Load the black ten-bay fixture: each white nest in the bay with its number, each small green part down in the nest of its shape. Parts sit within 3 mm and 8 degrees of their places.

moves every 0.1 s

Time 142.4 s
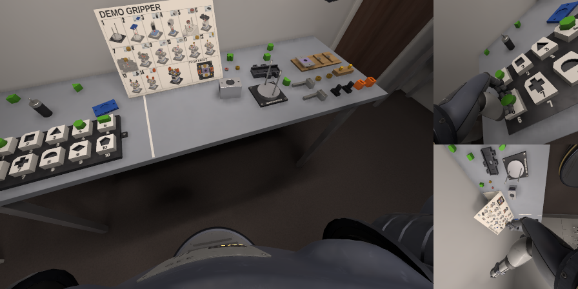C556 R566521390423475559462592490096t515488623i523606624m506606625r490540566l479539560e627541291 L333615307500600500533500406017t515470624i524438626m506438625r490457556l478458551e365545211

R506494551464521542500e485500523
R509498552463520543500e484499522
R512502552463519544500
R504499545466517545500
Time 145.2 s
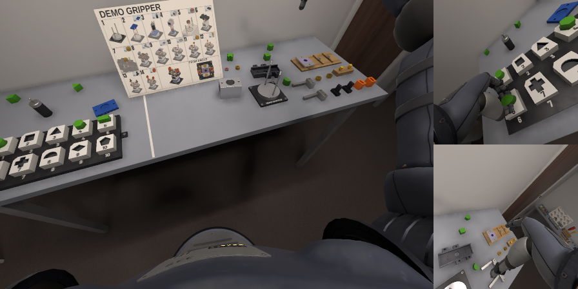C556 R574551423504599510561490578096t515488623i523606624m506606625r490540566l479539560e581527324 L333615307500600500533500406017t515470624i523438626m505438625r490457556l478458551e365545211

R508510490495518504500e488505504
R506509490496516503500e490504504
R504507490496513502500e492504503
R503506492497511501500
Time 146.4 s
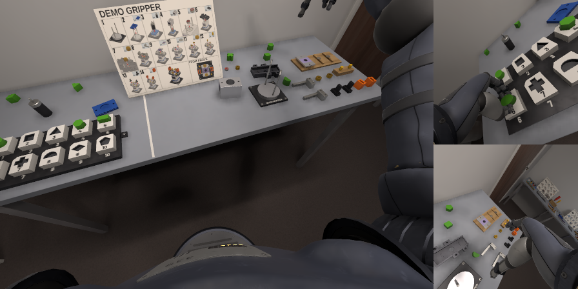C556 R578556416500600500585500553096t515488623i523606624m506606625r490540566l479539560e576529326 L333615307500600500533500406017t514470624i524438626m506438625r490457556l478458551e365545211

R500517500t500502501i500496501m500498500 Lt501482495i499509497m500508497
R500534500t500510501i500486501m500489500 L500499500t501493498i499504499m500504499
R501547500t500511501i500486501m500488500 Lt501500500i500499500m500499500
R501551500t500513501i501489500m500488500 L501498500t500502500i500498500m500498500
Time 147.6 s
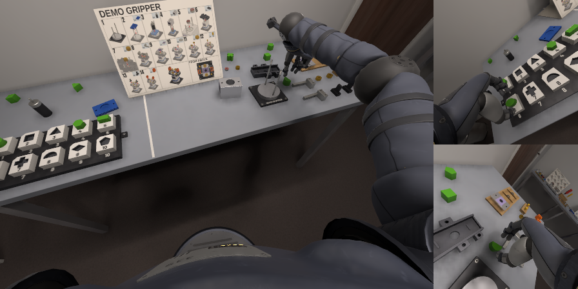C556 R578611416500600500584500553034t515522625i524570626m506571625r490540566l479539560e585556326 L344594302499600500529501404037t515479624i524427626m506427626r490459563l478460557e368543203

R500510500t500502499i500498499m500498499 L554452477500506499500r500500502
Rt500509498i499496499m500496499r500500498l500500498 L557452476499507499500r500500502
Rt500502500i500501500m500499500r500500499l501500500 L555452477499507499500r500500502l500500501
Rr500500501l500500501 L550453478499506499500
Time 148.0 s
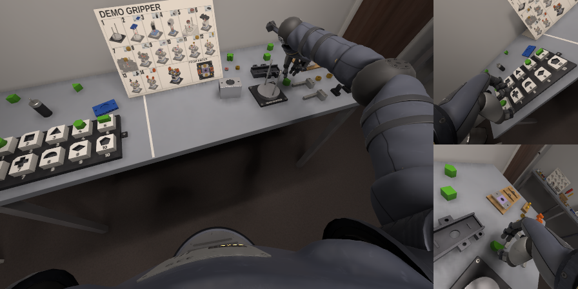C556 R578613416500600500584500553027t515526624i523568625m506568625r490540565l479539559e584557326 L367573292499600500520500402037t515479624i524427626m506427626r490459566l478460558e374539191

Rr500500501l500500501 L538453484500505499500
L525453490500504499500l501501501e496504506
R499500500 L513454495e490506517
L504460499e488504522
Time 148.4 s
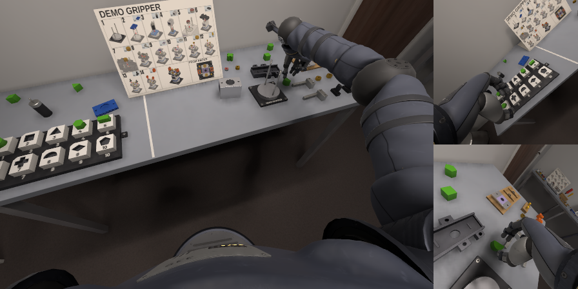C556 R578613416500600501584500554029t515525624i524570625m506569625r490540566l479539560e584557326 L376556288499600501516501401037t515479624i524427626m506427626r490459566l479461560e374540191

L501476500e492501516
L500491500e497500506
L500499500e500498501
hold
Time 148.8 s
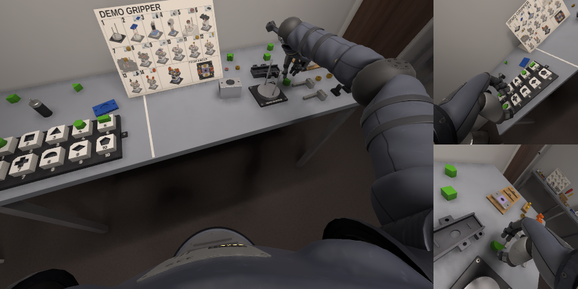C556 R578613416500600500584499554029t515525624i524570625m506569625r490540566l479539560e585557326 L377550288500600500516500401037t515479624i524427626m506427626r490459566l479461560e372540195

hold
hold
hold
R500508500
R500516500
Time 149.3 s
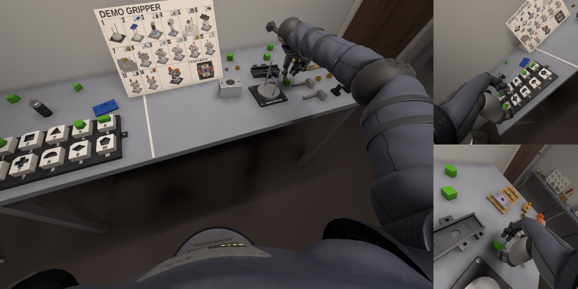C556 R578613416500600501584499554029t515525624i524570625m506569625r490540566l479539560e584558326 L377550288500600500516500401037t515479624i524427626m506427626r490459566l479461560e372540195

R500518500
R501514501
R501507500
R500502499
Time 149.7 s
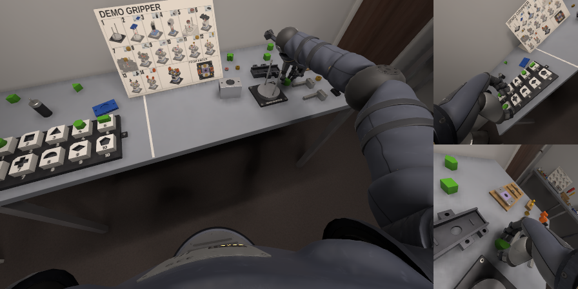C556 R578620416500600500584500554029t515525624i524570625m506569625r490540566l479539560e583561326 L377550288500600500516500401037t515479624i524427626m506427626r490459566l479461560e372540195

hold
hold
R500501501t500505500i500496500m500496500
Rt500511500i500488500m500489500
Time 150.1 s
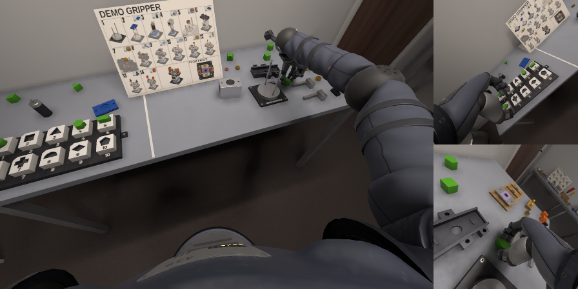C556 R578620416500600500584500554025t515527624i524568626m506566625r490540566l479539560e583561326 L377550288500600500516500401037t515479624i524427626m506427626r490459566l479461560e372540195

R500501500t500506499i500497499m500498499r500500499
Rt500502500i500497500m500498500r500501500
R501499500t500504499i499497499m500498499
R500497500t501512497i499492499m500492499r500500498l500500498
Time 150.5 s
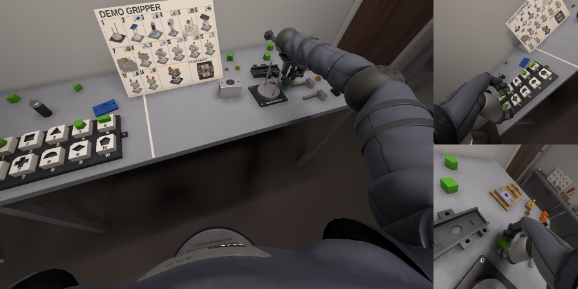C556 R578620416500600500584500554015t515532624i524562625m506562625r490541566l479539560e583561326 L377550288500600500516500401037t515479624i524427626m506427626r490459566l479461560e372540195

R500490500500499500500t502519493i498489497m500490496r500500497l501500497
R498482501500498500500t502521493i499489497m500490496
R491468506499493500500t502521492r500500497l501501497
R480458512499486500500t502520493m499490496r500500497
